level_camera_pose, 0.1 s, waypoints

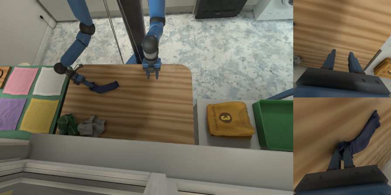R -538 870 410, 47 87 -18, 81 -50 -31, 15. L -48 709 372, -2 97 -24, 100 0 -9, 41. Base. Camera 1028, -11 94 32, 99 12 0
R366718352547587482581450469015 L488677343498597476600500491041 B500500500

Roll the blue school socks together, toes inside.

R366718352547586482580450469012
